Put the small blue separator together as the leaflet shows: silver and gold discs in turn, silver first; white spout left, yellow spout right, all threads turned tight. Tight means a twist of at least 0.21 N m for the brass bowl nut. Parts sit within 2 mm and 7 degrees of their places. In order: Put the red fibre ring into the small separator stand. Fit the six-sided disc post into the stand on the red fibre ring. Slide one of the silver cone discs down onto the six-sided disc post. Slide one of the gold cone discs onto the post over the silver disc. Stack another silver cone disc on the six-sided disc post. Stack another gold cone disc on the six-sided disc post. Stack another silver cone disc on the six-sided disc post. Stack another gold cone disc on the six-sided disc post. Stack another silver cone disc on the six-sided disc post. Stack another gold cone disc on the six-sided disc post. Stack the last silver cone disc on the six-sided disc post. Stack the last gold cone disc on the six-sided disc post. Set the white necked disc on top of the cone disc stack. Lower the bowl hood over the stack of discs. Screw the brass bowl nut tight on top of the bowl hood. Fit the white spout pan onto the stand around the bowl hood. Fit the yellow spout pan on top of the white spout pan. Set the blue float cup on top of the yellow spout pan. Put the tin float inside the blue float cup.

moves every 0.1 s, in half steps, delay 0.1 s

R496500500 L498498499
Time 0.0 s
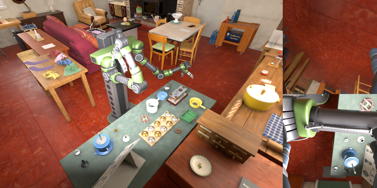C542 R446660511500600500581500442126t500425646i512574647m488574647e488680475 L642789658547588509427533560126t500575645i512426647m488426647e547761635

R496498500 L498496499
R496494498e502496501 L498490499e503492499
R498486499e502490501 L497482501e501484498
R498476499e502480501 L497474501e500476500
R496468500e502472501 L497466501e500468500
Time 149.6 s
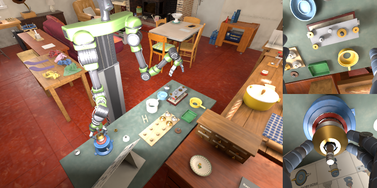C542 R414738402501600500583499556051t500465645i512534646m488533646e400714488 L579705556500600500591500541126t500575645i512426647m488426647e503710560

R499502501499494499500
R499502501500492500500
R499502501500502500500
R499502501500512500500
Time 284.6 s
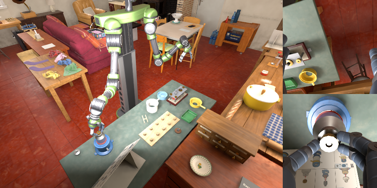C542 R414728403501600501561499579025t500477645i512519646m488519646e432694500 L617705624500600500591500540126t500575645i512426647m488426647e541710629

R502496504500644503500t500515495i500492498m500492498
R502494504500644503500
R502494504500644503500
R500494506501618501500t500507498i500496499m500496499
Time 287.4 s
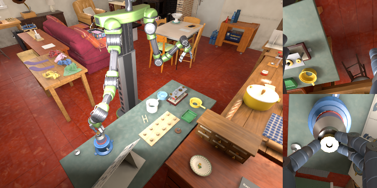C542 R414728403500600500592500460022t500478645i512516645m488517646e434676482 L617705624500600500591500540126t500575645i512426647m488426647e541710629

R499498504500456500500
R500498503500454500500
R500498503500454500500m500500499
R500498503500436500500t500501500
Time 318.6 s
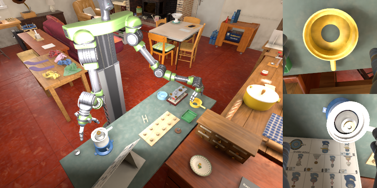C542 R406705392500600500544500590126t500425645i512574647m488574646e404710467 L629757522499600501584500554126t500575645i512426647m488426647e535691545

hold
hold
hold
hold
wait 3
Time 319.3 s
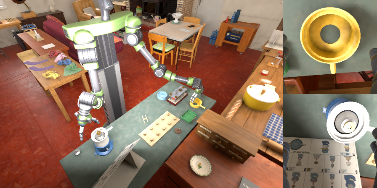C542 R406705392500600500544500590126t500425645i512574647m488574646e404710467 L630761521499600500584501555126t500575645i512426647m488426647e536690544

hold
L500522500
L501546499
L501562499
L500558500
L500538500500500497500
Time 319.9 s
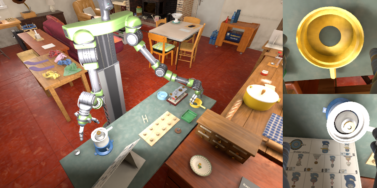C542 R406705392500600500544500590126t500425645i512574647m488574646e404710467 L630767521499600500584501555126t500575645i512426647m488426647e539688543

hold
hold
hold
hold
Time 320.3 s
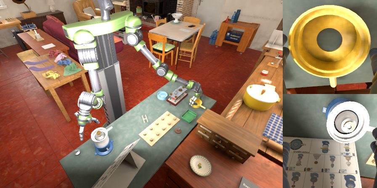C542 R406705392500600500544500590126t500425645i512574647m488574646e404710467 L630772521500600500584500555126t500575645i512426647m488426647e540686543

hold
Lt500491500i500509500m500509500
Lt500495501i500502501m500502501
Lt500494502i500504501m500504501
Lt500501499i500504499m500504499
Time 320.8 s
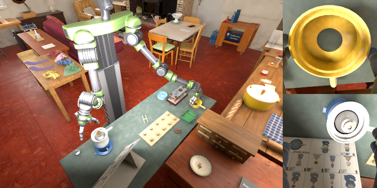C542 R406705392500600500544500590126t500425645i512574647m488574646e404710467 L630772521500600500584500555121t500570646i512431647m488431647e540686543

Lt500502499i500503499m500503499
Lt500499500i500498500m500498500
Lt500493502i500499501m500499501
Lt500489504i500505503m500505503
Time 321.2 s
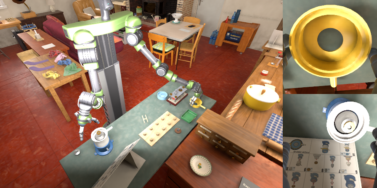C542 R406705392500600500544500590126t500425645i512574647m488574646e404710467 L630772521500600500584500555122t500571645i512432647m488432647e540686543

Lt500488502i500510502m500510502
Lt500490502i500510502
hold
Lt500490502
Li500508502
hold
L496494501
L494470497500504500500
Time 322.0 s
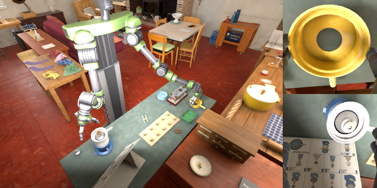C542 R406705392500600500544500590126t500425645i512574647m488574646e404710467 L630772521500600500584500555117t500567646i512433647m488433647e540686543

L486444492500510500500
L466424475500518500500
L441422457500524500500
L421432441500528500500
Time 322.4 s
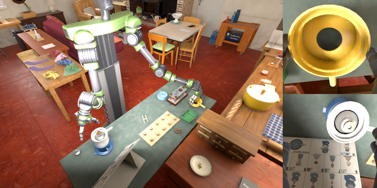C542 R407705392500600500544500590126t500425645i512574647m488574646e404710467 L629765519500600500586500551117t500567646i512433647m488433647e535691544

L412444432500528500500
L408458428499528501500
L405466425499528501500
L404472424500530503500
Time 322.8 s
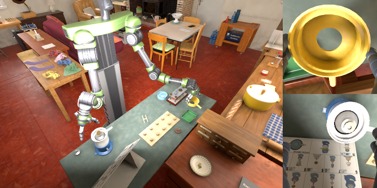C542 R406705392500600500544500590126t500425645i512574647m488574646e404710467 L615755509501600500593499536117t500567646i512433647m488433647e522699544

L402476425501530501500
L402480425500530500500
L404482427499528501500
L414486434499526501500
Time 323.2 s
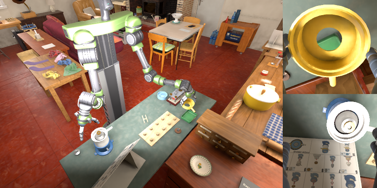C542 R406705392500600500544500590126t500425645i512574647m488574646e404710467 L601751497500600500598500522117t500567646i512433647m488433647e512704543

L430490446499520501500
L456494465500514500500
hold
hold
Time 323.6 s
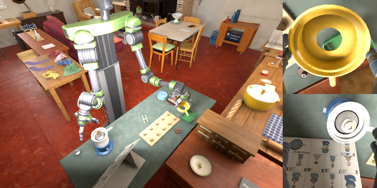C542 R406705392500600500544500590126t500425645i512574647m488574646e404710467 L586749486500600500600500507117t500567646i512433647m488433647e506706543

L499498501499500501500
hold
hold
B499498500
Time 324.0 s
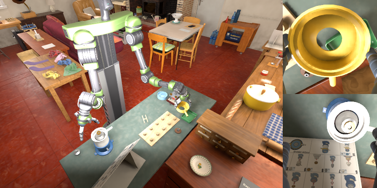C542 R406705392500600500544500590126t500425645i512574647m488574646e404710467 L586749485500600500600500506117t500567646i512433647m488433647e506706543

B495492500
B488483500
B482474500
B476465500
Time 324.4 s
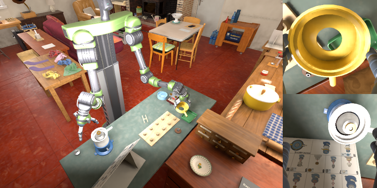C542 R405705392500600500544500590126t500425645i512574647m488574646e400711467 L584750485499600500600501506117t500567646i512433647m488433647e502706542

B471458500
B467452500
B464447500
B462444501
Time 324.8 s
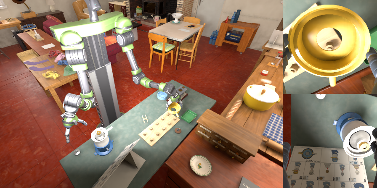C542 R383705388500600500544500590126t500425645i512574647m488574646e380711464 L562749481500600500600500506117t500567646i512433647m488433647e482706539

B461442501
B461442500
B461444500
B463447500
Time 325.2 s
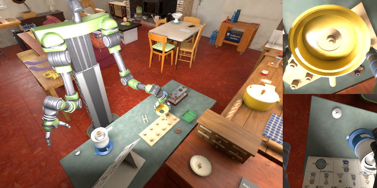C542 R355705383500600500544500590126t500425645i512574647m488574646e352710458 L534749476500600500600500506117t500567646i512433647m488433647e454706534

B466450500
B470455500
B474463500
B480471500
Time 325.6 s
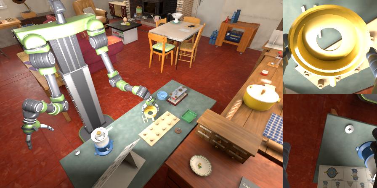C542 R332705379500600500544500590126t500425645i512574647m488574646e327710454 L511749472500600500600500506117t500567646i512433647m488433647e429706529

B486479500
B492488501
hold
hold
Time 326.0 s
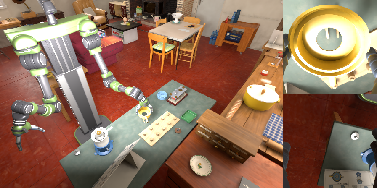C542 R318705376500600500544500590126t500425645i512574647m488574646e316710452 L497749470500600500600500506117t500567646i512433647m488433647e418706528

hold
hold
hold
L479474488500508500500
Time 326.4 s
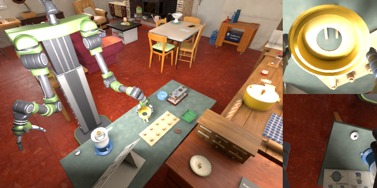C542 R319705377500600500543500590126t500425645i512574647m488574646e316710452 L498750470499600500600501506117t500567646i512433647m488433647e418706528

L461454471500516500500
L440436453500524500500
L424432440500528500500
L413434432500530500500
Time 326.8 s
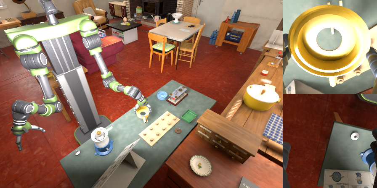C542 R318705377500600500544500590126t500425645i512574647m488574646e315710452 L493744466500600500600500499117t500567646i512433647m488433647e416706527

L408436428500530500500
L406440428500530500500
L404442426499530501500
L404446426499530501500
